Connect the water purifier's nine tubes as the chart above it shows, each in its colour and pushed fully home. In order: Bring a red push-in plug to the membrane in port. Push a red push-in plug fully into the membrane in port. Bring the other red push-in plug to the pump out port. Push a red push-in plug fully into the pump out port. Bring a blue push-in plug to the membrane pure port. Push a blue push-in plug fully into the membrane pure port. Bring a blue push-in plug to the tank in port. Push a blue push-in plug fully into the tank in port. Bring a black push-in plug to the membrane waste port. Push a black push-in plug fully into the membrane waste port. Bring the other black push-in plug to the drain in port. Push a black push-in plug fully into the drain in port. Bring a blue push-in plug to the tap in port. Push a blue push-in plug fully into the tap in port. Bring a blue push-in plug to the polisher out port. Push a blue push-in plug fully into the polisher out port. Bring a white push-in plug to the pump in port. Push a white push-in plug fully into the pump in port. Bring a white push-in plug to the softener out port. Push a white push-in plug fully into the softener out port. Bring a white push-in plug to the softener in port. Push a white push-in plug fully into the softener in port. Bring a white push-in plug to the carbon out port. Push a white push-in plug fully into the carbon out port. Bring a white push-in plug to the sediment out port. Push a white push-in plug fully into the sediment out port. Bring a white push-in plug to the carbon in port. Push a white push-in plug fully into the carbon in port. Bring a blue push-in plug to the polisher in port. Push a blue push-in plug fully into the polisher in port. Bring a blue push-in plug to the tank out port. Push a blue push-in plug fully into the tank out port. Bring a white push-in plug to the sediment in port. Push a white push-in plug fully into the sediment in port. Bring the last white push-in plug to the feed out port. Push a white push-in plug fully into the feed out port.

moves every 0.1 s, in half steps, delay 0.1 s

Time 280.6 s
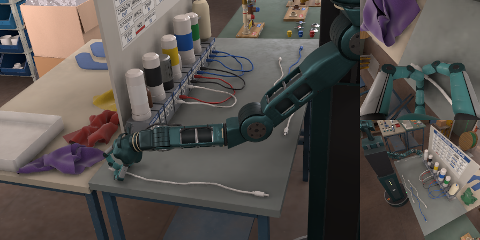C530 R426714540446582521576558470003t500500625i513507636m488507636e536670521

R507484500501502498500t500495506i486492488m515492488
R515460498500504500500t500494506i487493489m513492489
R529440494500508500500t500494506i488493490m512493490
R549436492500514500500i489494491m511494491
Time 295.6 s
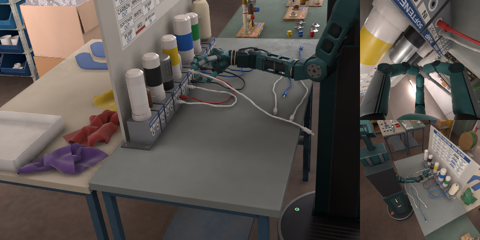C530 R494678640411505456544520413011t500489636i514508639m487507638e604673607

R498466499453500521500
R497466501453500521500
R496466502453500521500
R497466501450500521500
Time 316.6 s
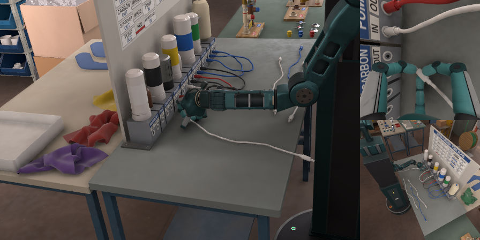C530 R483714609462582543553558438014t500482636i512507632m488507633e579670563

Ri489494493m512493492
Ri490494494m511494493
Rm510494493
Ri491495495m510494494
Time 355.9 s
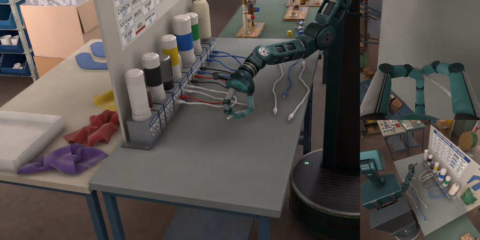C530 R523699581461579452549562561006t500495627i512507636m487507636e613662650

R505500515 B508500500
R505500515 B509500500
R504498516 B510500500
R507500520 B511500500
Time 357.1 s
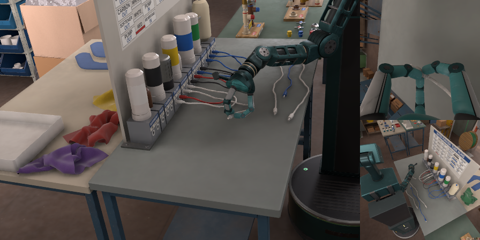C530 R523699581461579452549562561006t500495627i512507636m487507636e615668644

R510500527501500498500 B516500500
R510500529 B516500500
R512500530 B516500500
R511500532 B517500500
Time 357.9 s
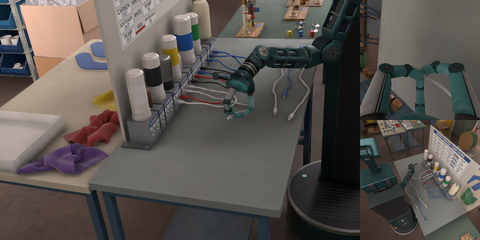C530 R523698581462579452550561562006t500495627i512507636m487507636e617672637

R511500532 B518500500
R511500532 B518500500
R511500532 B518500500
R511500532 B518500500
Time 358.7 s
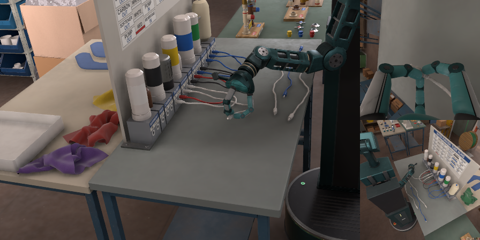C530 R523699580462579452550561562006t500495627i512507636m487507636e618674628

R511500532 B517500500
R509500531 B517500500
R510500529 B516500500
R510500529 B516500500
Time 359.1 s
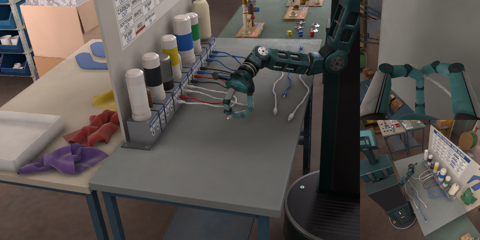C530 R523698580462579452550561561006t500495627i512507636m487507636e619675623

R510500529 B515500501
R510500527 B515500500
R510500527 B515500500
R510500527 B514500500
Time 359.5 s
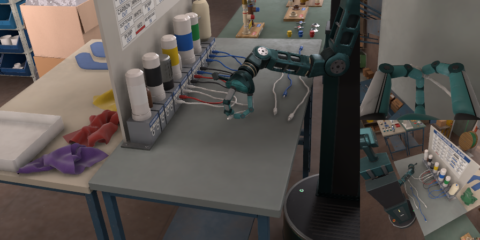C530 R523699580462579452550561562006t500495627i512507636m487507636e619675619

R509500524 B513500500
R507500523 B513500500
R507500523 B512500500
R507500520 B511500500
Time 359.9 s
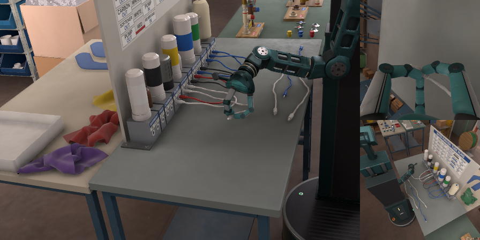C530 R523699580462579452550561562006t500495627i512507636m487507636e619676614

R507500520 B511500500
R507500520 B510500500
R506500517 B509500500
R505500515 B508500500
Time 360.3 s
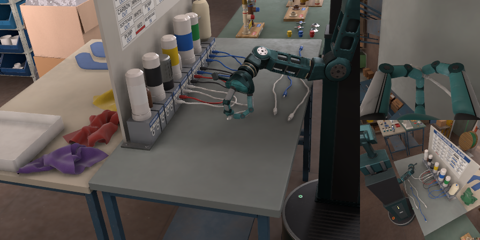C530 R523699580462579452550561562006t500495627i512507636m487507636e618676611

R505498515 B508500500
R506500513 B507500500
R504500509 B506500500
R502500508 B505500500
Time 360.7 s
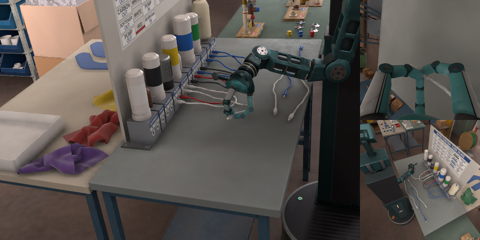C530 R523699580462579452550561562006t500495627i512507636m487507636e618676608

R502498508 B504500500
R502500508 B503500500
R501500505 B503500500
R502500504
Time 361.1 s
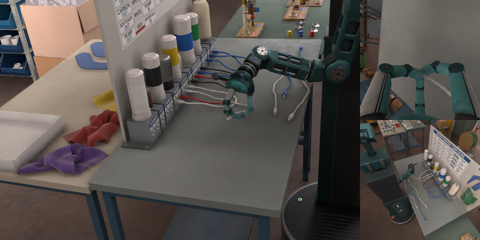C530 R523699580462579452550561562006t500495627i512507636m487507636e618676607

hold
hold
hold
hold
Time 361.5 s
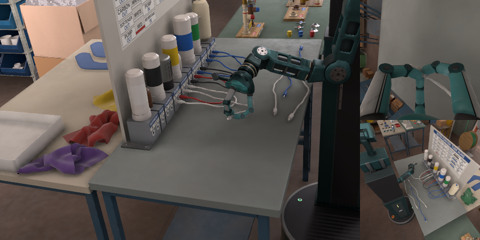C530 R523699580462579452550561562006t500495627i512507636m487507636e618676606

hold
hold
hold
R492502505499506502500
R482504510497512505500
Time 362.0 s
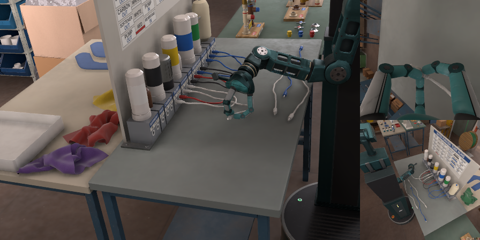C530 R523699580462579452550561562006t500495627i512507636m487507636e618676606

R475506515498520508500
R470506519497524510500
R468508523496526511500
R467508524497526512500
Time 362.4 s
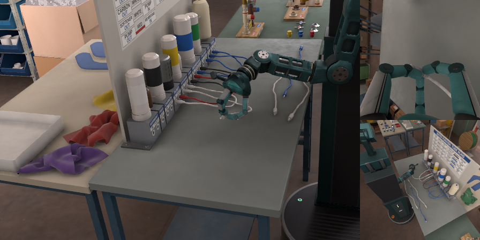C530 R517700583450575457555566552006t500495627i512507636m487507636e619677606

R467506524497528512500
R468504523497528512500
R470504524498526511500
R471504522500526512500
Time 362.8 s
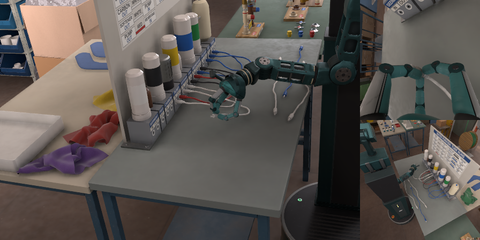C530 R509701589437570467558572539006t500495627i512507636m487507636e621677605

R469502521499528513500
R471500522499528513500
R472498520500526512500
R473496521501526510500
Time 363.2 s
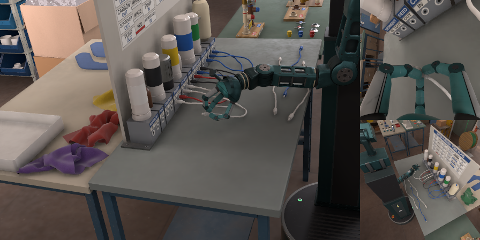C530 R502701594425563480558577527006t500495627i512507636m487507636e622677605

R474496520504528509500
R476496521505528508500
R479496520506528506500
R481494521507528504500
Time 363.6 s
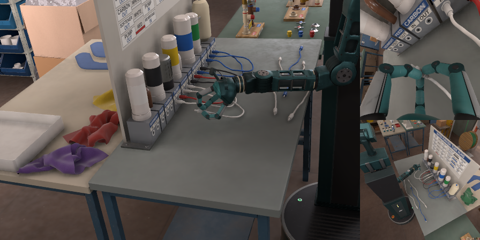C530 R497700599419559497558580517006t500495628i512507636m487507636e620677604

R482496522509528501500
R484498523509528496500
R486498520510526492500
R489498519512524488500
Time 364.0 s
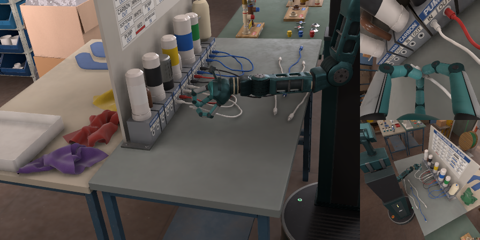C530 R493700604421559517561579510006t500495627i512507636m487507636e616676602

R490496520514524488500
R493496519515522486500
R496498519515520486500
R495502520515518486500
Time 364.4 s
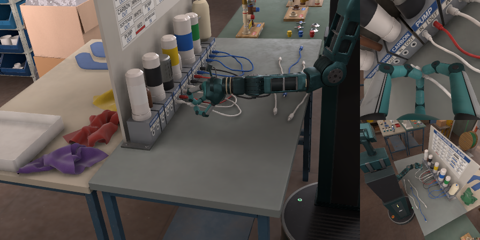C530 R492699609431563536569572507006t500495627i512507636m487507636e610674600

R491512523518518485500
R486520524518516485500
R474528524514512488500
R462530524511508490500
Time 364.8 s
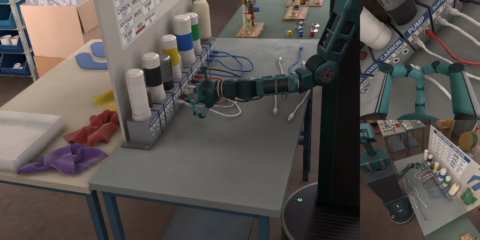C530 R490702614443564551577563506006t500495627i512507636m487507636e602672598

R463526520
R470518512502500497500
R485508505
hold
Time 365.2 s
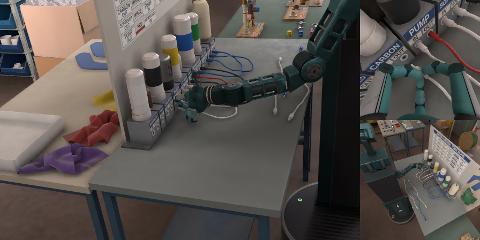C530 R483707618447564555580560507006t500495628i512507636m487507636e592667597

hold
R500500500
hold
hold
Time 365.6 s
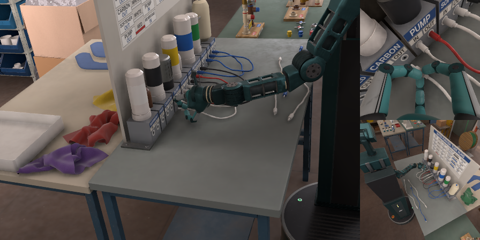C530 R483707618447565555580560507006t500495628i512507636m487507636e591666597

hold
hold
R500498500
hold
R499498502
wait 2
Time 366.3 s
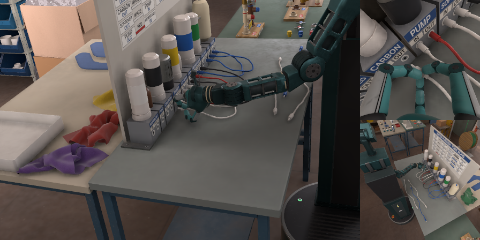C530 R482707618447565555580560507006t500495628i512507636m487507636e591666597

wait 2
R489502503502504504500
R479504504503506507500
R474504505503506507500
R475504506502504504500
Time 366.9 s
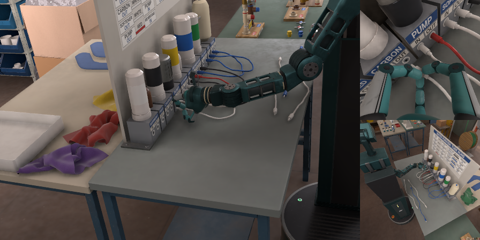C530 R480707619447563557579561506006t500495628i512507636m487507636e588664597

R484502504
R493500503
R496498502
R495498501
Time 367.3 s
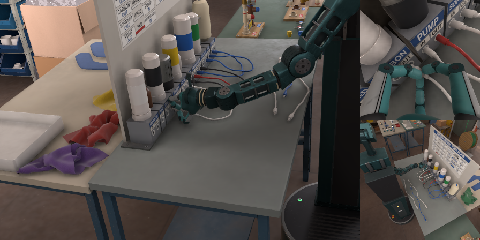C530 R477708620447561559578563505006t500495627i512507636m487507636e582661596

R492498502
R491498504
R491498504501500503500
Rt500498504
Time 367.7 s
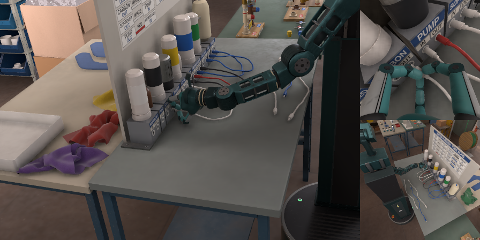C530 R476708620447561559578563505005t500496627i512507636m487507636e581660596

Rt500497504
Rm513492489
hold
hold
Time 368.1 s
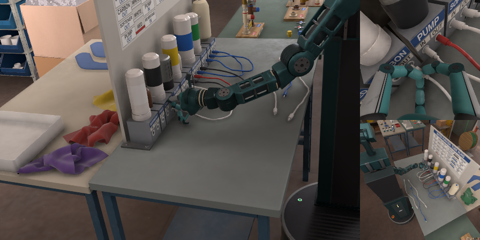C530 R476708620446560559577563505005t500496627i512507636m487507636e581660596

Rt500498504i486492488m514492488
Rt500499503m515491487
Ri485492487
hold
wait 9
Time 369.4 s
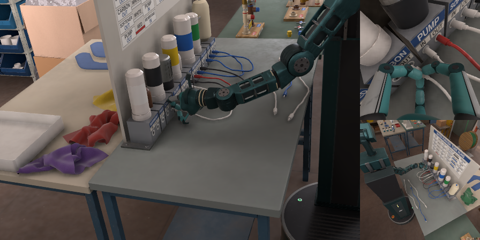C530 R476708620446560559577563505005t500496627i512507635m488507635e581660596

hold
Rt500500503
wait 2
Rt500499503
Ri486492488
hold
R495496501m514492488
R499494502505498503500i486492489
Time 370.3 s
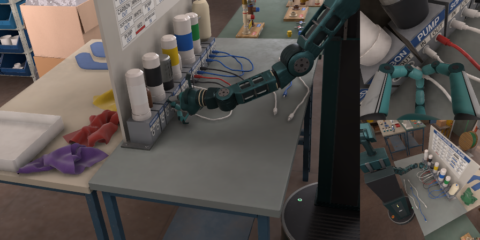C530 R476708620446560559577563505005t500496627i512507635m487507635e581660596

R501492503507496504500t500498503m514492489
R501496503505498503500i487492489
R499500502
R497500501
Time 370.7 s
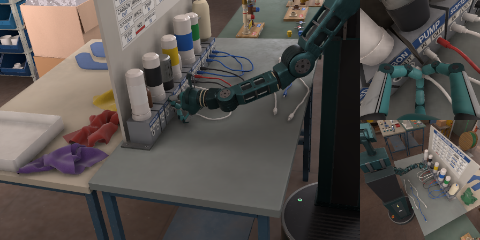C530 R476707620444557560576565509005t500495628i512507635m487507636e582661596

R496500502
R493500503
R492498505
hold
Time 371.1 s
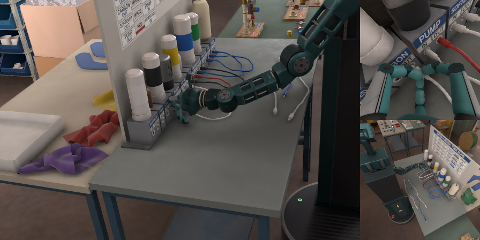C530 R476708620444557560576565509005t500496627i512507635m487507636e581660596

hold
R494492499505496508500
R493488496510494515500
R492486493512492519500t500499503i486492488
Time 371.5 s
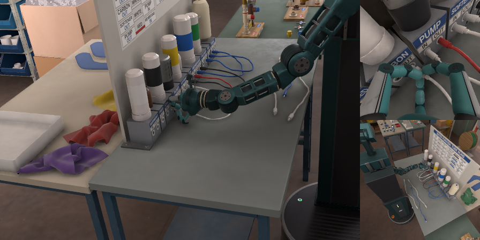C530 R476707620442554561574567512006t500495628i512507636m487507636e581660596

R492484493512492519500m515491488
R491486495t500500502
R492488498503498507500
Ri486492488m515492488
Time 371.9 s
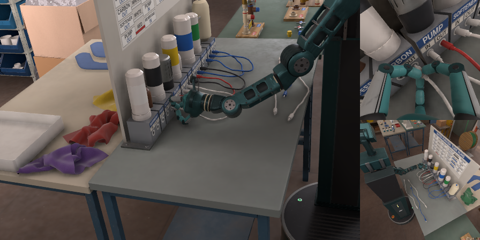C530 R475706619435544561567572519007t500494629i512507636m487508636e581660596

hold
R493492500499500502500t500502499i485491486m516491485
R488488500500498500500t500503499i483490485m518490484
R485486502i483490484
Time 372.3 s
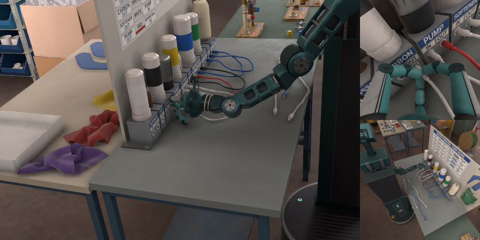C530 R475706619434544561566572519007t500494629i512507636m487508636e581660596

R486488503500498500500
hold
hold
R492492502502500501500t500503498
